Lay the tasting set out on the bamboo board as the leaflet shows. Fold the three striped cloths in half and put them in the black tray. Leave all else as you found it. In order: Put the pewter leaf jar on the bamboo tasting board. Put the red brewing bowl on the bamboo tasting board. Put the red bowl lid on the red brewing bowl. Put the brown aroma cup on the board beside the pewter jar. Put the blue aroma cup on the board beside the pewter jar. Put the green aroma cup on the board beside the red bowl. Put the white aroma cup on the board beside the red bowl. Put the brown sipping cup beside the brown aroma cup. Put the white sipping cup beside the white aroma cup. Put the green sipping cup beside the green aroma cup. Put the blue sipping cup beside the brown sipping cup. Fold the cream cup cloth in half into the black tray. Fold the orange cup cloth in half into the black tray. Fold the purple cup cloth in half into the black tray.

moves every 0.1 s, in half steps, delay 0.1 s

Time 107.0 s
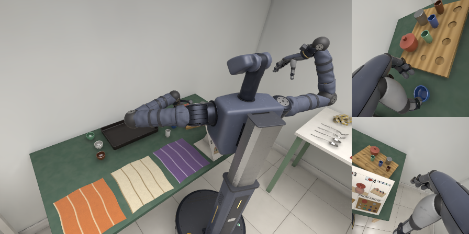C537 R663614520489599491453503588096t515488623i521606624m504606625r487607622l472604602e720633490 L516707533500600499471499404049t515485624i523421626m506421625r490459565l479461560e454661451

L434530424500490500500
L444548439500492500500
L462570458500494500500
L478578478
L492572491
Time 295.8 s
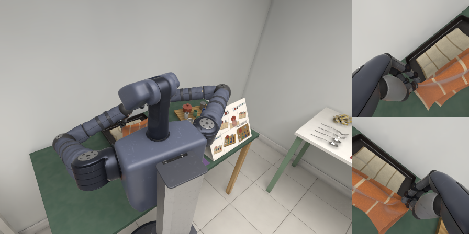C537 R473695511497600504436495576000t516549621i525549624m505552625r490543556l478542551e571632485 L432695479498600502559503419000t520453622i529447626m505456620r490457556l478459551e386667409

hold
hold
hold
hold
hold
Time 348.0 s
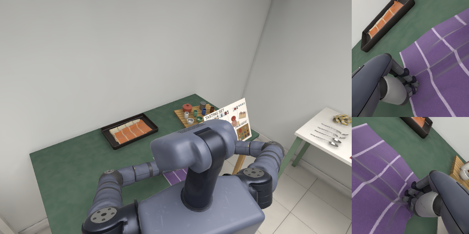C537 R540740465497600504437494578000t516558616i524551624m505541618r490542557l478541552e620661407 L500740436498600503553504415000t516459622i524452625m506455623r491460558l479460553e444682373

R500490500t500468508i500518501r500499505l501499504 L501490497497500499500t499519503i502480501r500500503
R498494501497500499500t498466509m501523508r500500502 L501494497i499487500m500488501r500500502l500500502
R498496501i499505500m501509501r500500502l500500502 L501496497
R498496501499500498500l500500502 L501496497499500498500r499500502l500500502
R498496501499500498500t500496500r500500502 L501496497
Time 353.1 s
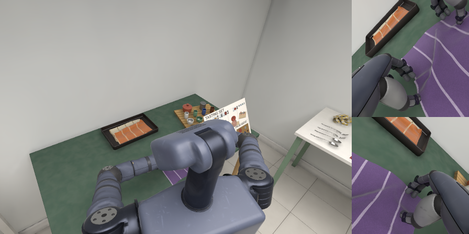C537 R519735486497600504437495578034t515523624i524572625m506572625r490541566l479539560e596661420 L497733442497600504553505415033t515478625i523429625m506429625r490460566l479461560e443678375

R524508496506500506500 L475508541508500504500
R519508497505500504500 L473510542505500504500
R517508496505500504500 L475510538505500504500
R511512498 L485514524
R504516499 L496520508503500501500
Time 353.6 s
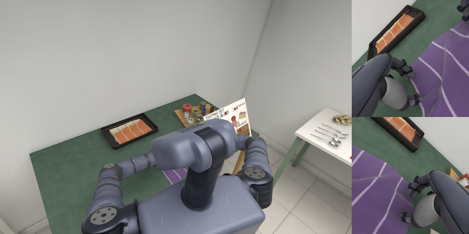C537 R526736485492599511438487577033t515523624i524571625m506571625r490541566l479539560e604663416 L490735454493599511553513416033t515478625i523429625m506429625r490460566l479461560e444676377

R502518499 L500522500
R501516497 L501520497
R502510496 L504514495
R504508492 L504506492
R508508490 L504506492
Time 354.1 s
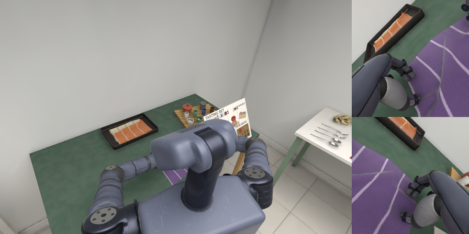C537 R527740485491599511438486577032t515524624i524571625m506571625r490541566l479539560e604664416 L489740454492599512553514416032t515476624i523429625m506429625r490460566l479461560e446679376

R508506490t501497501 L506504494
R509506489t501495501 L504504492t501505500
R508506487t501493501 L506504491
R508504487t501491502 L506504491t501507501
R509504489t501490502 L506502491t500507501
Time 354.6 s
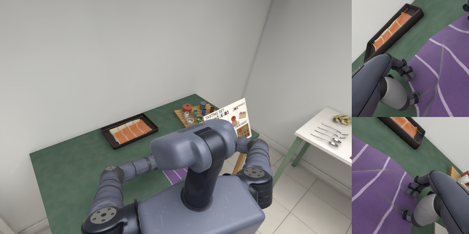C537 R528740483491599511438486577028t515528623i524571625m506571625r490541566l479539560e607664414 L490740453492599512553514416029t515474623i523429625m506429625r490460566l479461560e445679376

R509506489t501490502 L506502491t500508501
R509506489t500490501 L506504491
R508506487 L508504490t500507501
R508506487t500489501 L508504490t500507501e498498501
R511508488t500490501 L506504491t500508502
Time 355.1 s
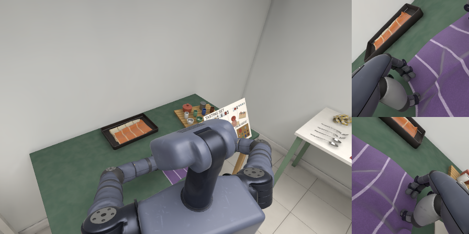C537 R530740480491599511438486577031t515525624i524571625m506571625r490541566l479539560e609664413 L492740451492599512553514416031t515476624i523429625m506429625r490460566l479461560e445680375

R511508488t500490501 L506504491
R510508486 L508504490
R509508489 L508504490t500509501
R509508492t500490501 Lt500510501
R506508494
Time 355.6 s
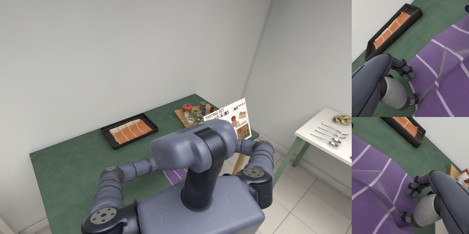C537 R531740478491599511438486577032t515524624i524571625m506571625r490541566l479539560e612665411 L493740449492599512553514416031t515476625i523429625m506429625r490460566l479461560e445679375

L502506496
hold
R503506498t500489501 L502504496t500510501
R502500499 L502496499
R501494504 L498490504
R491492518 L492492513
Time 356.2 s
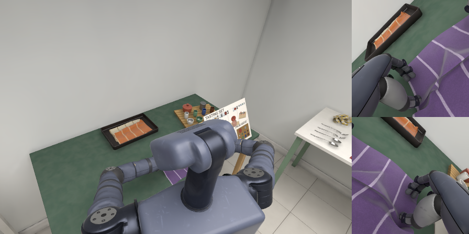C537 R531739477491599511438486577039t515517625i524571625m506571625r490541566l479539560e612664411 L493739449493599512552514416039t515483625i523429625m506429625r490460566l479461560e445679375

R481496529t500501500 L486496519t500496499
R483502521t500507499 L490502514t500493499
R491508508t500509499 L493508504t500493499
R497508499 L499510498
R503508498 L501508497
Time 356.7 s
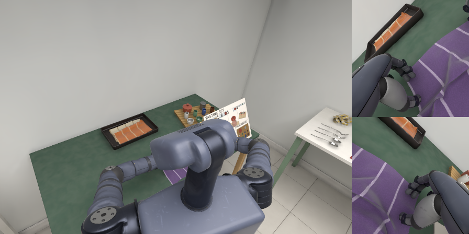C537 R528739482492599511438486577037t515519625i524571625m506571625r490541566l479539560e608664414 L491739452492599512553514416035t515479625i523429625m506429625r490460566l479461560e445679376

R503508498t500504500 L502506496
R504508495 L504506495
R506508494 L506506494
R509508492 L509504492
R508508490 L509504489
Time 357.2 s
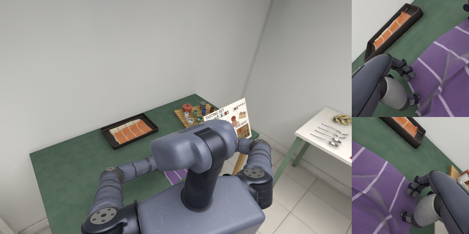C537 R529740480492599511437486577031t515525624i524571625m506571625r490541566l479539560e608664413 L492740451493599512553514416030t515474624i523429625m506429625r490460566l479461560e445680375

R508506490 L508504490t500504501
R509506489t501495501 L506502491t500506501
R509506489t501493501 L508502490
R508506487t501492501 L507504488t500508501e498498501
R508506487t501491501 L507504488
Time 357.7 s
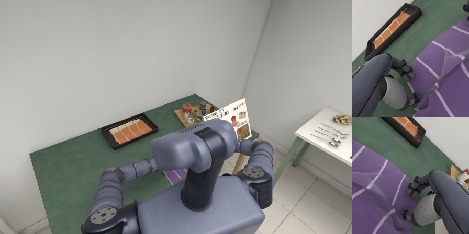C537 R531740478491599511437486577028t515528623i524571625m506571625r490541566l479539560e611665412 L493740448492599512553514416030t515474624i523429625m506429625r490460566l479461560e445680375

R509506489t501490502 L508504490t501509501
R509506489t501489502 L508504490
R509506489t501488502 L508504487t501509502
R509506489t501488502 L509504489t500509502
Rt500487501
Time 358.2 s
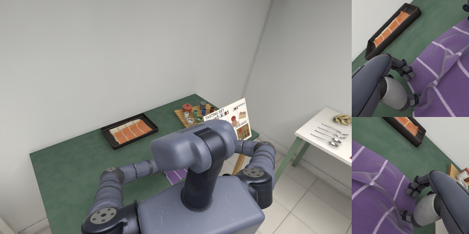C537 R533740476491599511438486577030t516526624i524571625m506571625r490541566l479539560e613665410 L495740446492599512553514416031t515475624i523429625m506429625r490460566l479461560e445680375

Rt500488501 L504506495t500510501
Rt500488501
Lt501510501
R503506498497502499500 L501504497497502499500t500511501
R497500507491506494500 L494496506491506494500
R488492515485510488500t500490501 L488488515484510491500
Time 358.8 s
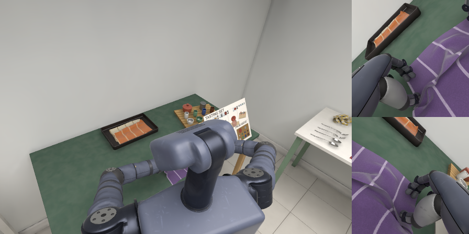C537 R533739476491599511438486577034t516522624i524571625m506571625r490541566l479539560e614665410 L495740446493599511552514416032t515476625i523429625m506429625r490460566l479461560e445680375

R483492518485508488500t499494500 L485490520484508491500t500504500
R487496516489502491500t499505499 L486496519487502492500t500495499
R491500516490500492500t500509499 L490500514488500493500t500492499
R492502513490500492500e467486519 L494500513489500495500
R494504509494500494500e476490514 L495506511492500496500
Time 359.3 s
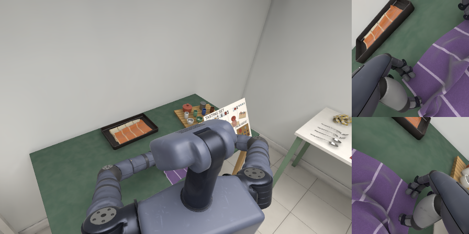C537 R530739479501600498441502581038t515518625i524571625m506571625r490541566l479539560e605662416 L492738450501600498548498413037t515481625i523429625m506429625r490460566l479461560e443677376

R498508504 L496508505
R500510500 L497510499
R500508500500500500500 L500510500
R496508505 L496506505
R491508508t500503500i500499500m500499500 L491504511
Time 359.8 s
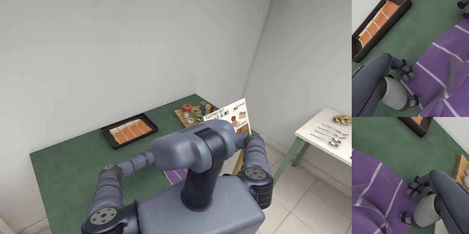C537 R529740481503600496441505581034t516522624i524571625m506571625r490541566l479539560e601661418 L492740451503600495548494413033t515478624i523430625m506430625r490460566l479461560e444678376

R489506512t500507499i500498500m500497500r500500498l500501498 L486504514i501499500m500499500
R486506514t500510498i500498500m500497499r500500497l500500497 L484504516i501497500
R486504514t500507499m500498500r500500497l501500497 L484504516
R484504513t500502500r500500497l501500498 L486502514i500496501m500498501
R483504514r500500497l500501498 L484502516i500495501
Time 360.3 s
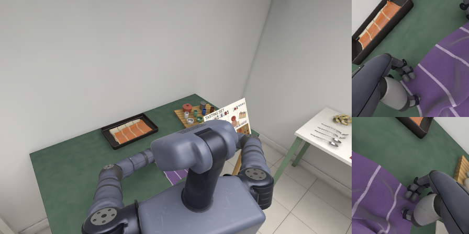C537 R527741483503600495441506581018t516530623i523563623m506565624r490540563l479539557e597662419 L489740454503600495548494413032t515478624i524432624m506431624r490460566l479461560e444677376

R484502513t500498501i501504502r500501498 L484502516m500497501
R484502513 L484504516i500495501
R487504513m500501501r500500501l500500501 L486504514e501490504
R487504513i501503501r500500502l500500502 L486504514i501495501
R487504513m500500501 L486504514
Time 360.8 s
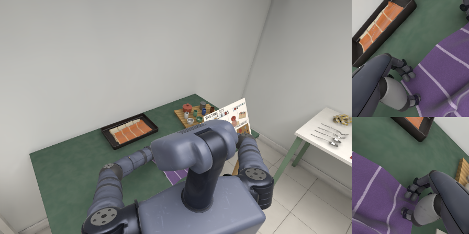C537 R523740487503600496441506581019t515529624i523562624m506564624r490541561l479540555e592662420 L485740458503600495548494413033t515478624i523430625m506429625r490460566l479461560e444676377

R486504514r500500502 L486504514
R486504514l501499501 L484504516m499498501
R484504513 L484504516
R484504513l500500501 L486504514i500495501
R486504514r500500501l500500501 L486504514m500497501
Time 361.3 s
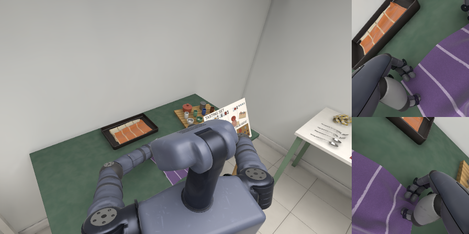C537 R520740490503600495441506581018t515529624i523562624m506562624r490541564l479539557e587663421 L482740461503600495548494413033t515478624i524430625m506429625r490460566l479461560e445674378

R486504514 L484504516
R486504514 L484504516
R487504513 L484504513
R491504508 L489504509
hold
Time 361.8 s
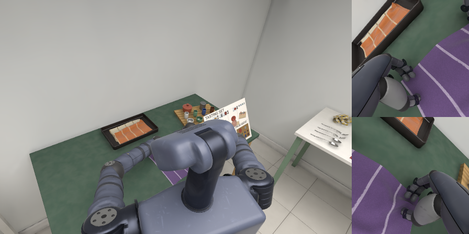C537 R517740493503600495441506581018t515528624i523562624m506562624r490541565l479539558e582664422 L479740464503600495548494413034t515478624i524429626m506429625r490460566l479461560e446674378

Lm501498501
R498504501
R498502501499498498500 L498502501500498500500
R500492500499492498500 L500496500500490500500
R499482498500486500500e506470508 L503486501499484498500
R510476493500488500500t500499500i500502500m500503500r500499501l500500501e512440514 L512480492499482498500i500501500m500500499
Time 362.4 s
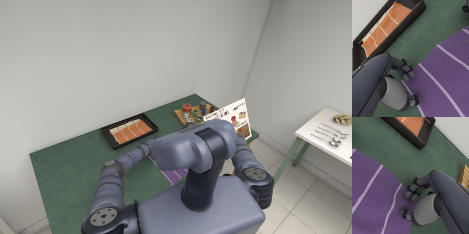C537 R516740493504600495439506579020t515528624i524564625m506564625r490541565l479539558e581664422 L478740465503600495551495414036t515478624i524426626m507428626r490460566l479461560e446674379

R531478474t500494500i500506500m500507500e541440507 L530480466i500503499m500502499
R545484453 L546484443497498499500i500504499
R549494443497500499500 L550492435
R549500443496500498500 L551498437497500499500e491510494
R547502444496500498500 L551502437496500498500
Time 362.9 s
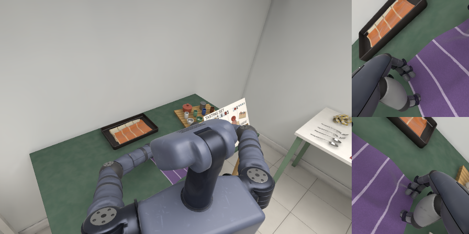C537 R524735485505600495435507576032t515523624i524570625m506570625r490540566l479539559e593651423 L486736455504600494558493419034t515478624i524429625m507429625r490460566l479461560e444675378

R547504444496500498500 L549502436496500498500
R546502443496500498500 L550502435496500498500
R542504448 L545504441
R529514464 L533512459
R517524479 L517518479e509506499
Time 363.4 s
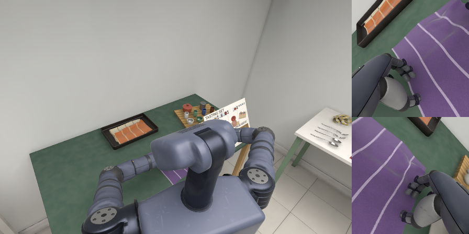C537 R537736470506600493435509576033t515523624i524571625m506571625r490540566l479539559e610649416 L500736438506600492558490419034t515478624i524429625m507429625r490460566l479461560e445679375

R507520493 L507516493
R502512499 L502512499
R498508501 L500510500
R498508501499500498500i500501501 L498506501
R495508503m501501501 L496504505
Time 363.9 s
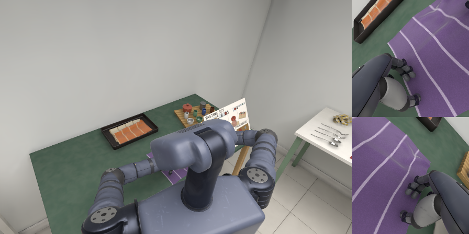C537 R539740467506600493435510576032t515523624i524570625m506570625r490540566l479539559e611650415 L502740435506599492558490419034t515478624i524429625m507429625r490460566l479461560e446681375

R494508506i500502501m501502501 L492504510m499500500
R494508509i500504501 L491502511
R492508510i500506501m500504501 L491502511i500498501
R492506513m500505502 L491502511
R490506514i501509502 L489502512m500498501
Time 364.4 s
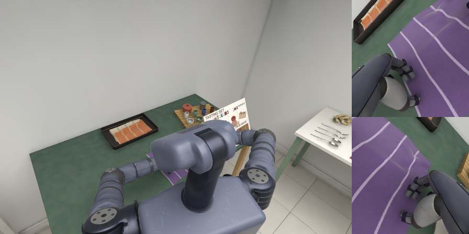C537 R538740468507599492435510576029t515523624i523565624m506568624r490540566l479539559e609650416 L501740436506600492558490419032t515478624i524431625m506430625r490460566l479461560e446681375

R490506514i501510502m500506502 L489502512i500497500
R490506514i501511502m500507502 L491502511
R490506514i502511502m500507502 L492502510
R489508512i502512502m500507502 L492502513m501498500
R491508511 L492502513
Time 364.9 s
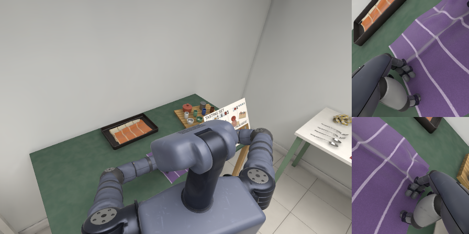C537 R536740471507599492435510576031t515523624i523567625m506570625r490540566l479539559e607651418 L499740439506600492558490419034t515478624i524429625m506430625r490460566l479461560e445680375

R492508513i502513501m501507502 L493502512
R492508513 L493502512m500498501
R490508514i501512501 L492502513
R489508512m500506502 L492502513
R491508511 L491502511
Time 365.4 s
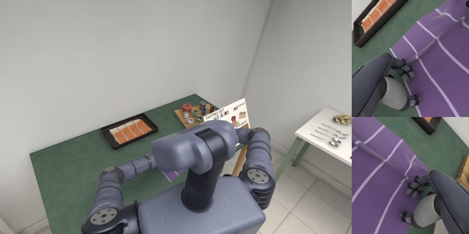C537 R534740474507599492435510576033t515523624i524571625m507571625r490540566l479539559e604651419 L497740441506600492558490419034t515478624i524428625m507429625r490460566l479461560e445679375

Li500501500
hold
Rm500506502
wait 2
Ri501509502
L498504504
Rm500506502 Lm499499500
Ri501508501 L498504504
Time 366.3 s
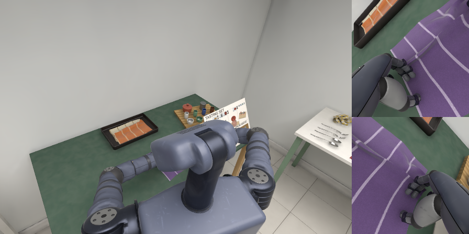C537 R533740475507600493435510576034t515523624i524572626m506572626r490540566l479539559e603651419 L496740443506600492558490419033t515478624i524429625m506429625r490460566l479461560e445679375

Rm500505502
Rm500504502 L498504504
Rt500499500i501510500m500506501 Lt500502500i500497500m500497500
R500500500500500500500t500497500i501511500m500507501 L499494503t500509500i500489500m500488500
R499486496501500502500i501511500m500508501e509484499 L503480501501500502500i500487500m500486500
R496472501505500504500 L499468503505500504500t500506500i500492500m501492500
R493462507507500507500i499495499m500498499 L494462509508500504500i500499500m501500500e492478510
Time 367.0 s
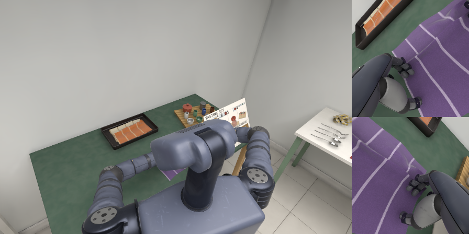C537 R533738475506600494435508576045t515520624i525582626m506579627r490540566l479539559e604650419 L496737443505600493558491419052t515485624i524419625m506417625r490460566l479461560e444679376

R487468516508500509500i499492499m500495498 L485470517508500504500i500502500m500503500
R481482525510500508500i499492500m500495499 L480482528509500506500
R482498524509500506500 L482496527507500507500
R487506516506500506500 L488504518505500504500
R491508511503500505500 L493508512504500502500
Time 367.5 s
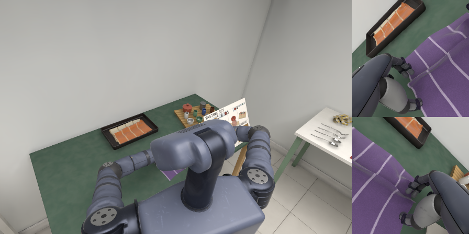C537 R529733480499600502435498576039t515519624i524574626m506574626r490540566l479539559e604649419 L492732449500600500558500419052t515487624i524420625m506420625r490460566l479461560e443675378

R492508510504500502500 L492508510504500502500
R494506506504500502500 L494506506
hold
R500500500500500500500
hold
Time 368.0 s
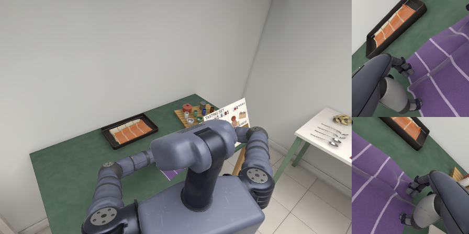C537 R527734482497600504435495576039t515519624i523573626m506574626r490540566l479539559e603651420 L490734451499600502558502419052t515487624i524420625m506420625r490460566l479461560e444675377

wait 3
L502498499
hold
hold
L499498498
hold
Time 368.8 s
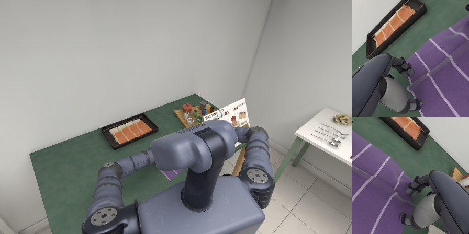C537 R527734482497600504435495576039t515519624i523573626m506574626r490540566l479539559e603651420 L491733451499600502558503419052t515487624i524420625m506420625r490460566l479461560e444675377

R500504500 L500502500
R500512500 L500512500
R498518501 L500520500
R498520501 L500524500
R498520501 L500522500
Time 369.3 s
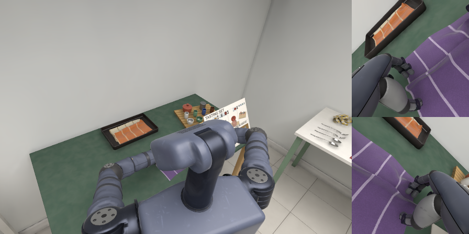C537 R527737482497600504435495576039t515519624i523573626m506574626r490540566l479539559e602652420 L490736451499600502558503419052t515487624i524420625m506420625r490460566l479461560e444676377

R499514498 L501514497
R500508500 L500508500
R500506500 L500508500
R500508500 L500508500
R500508500 L500508500
